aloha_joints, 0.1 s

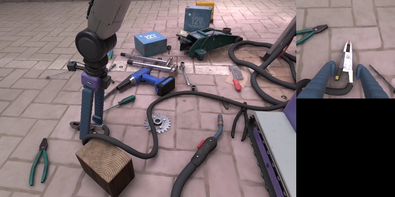R joints -79 114 33 2 16 -3, 205 886 30, 5 30 -95, 99 -17 0, 74. Torso joints 7. Camera -284 554 630, 75 12 -65, 13 -99 -4
[-1.372, 1.982, 0.572, 0.029, 0.284, -0.055, 0.39, 0.007]

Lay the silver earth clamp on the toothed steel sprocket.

[-1.373, 1.988, 0.570, 0.024, 0.269, -0.049, 0.39, 0.007]
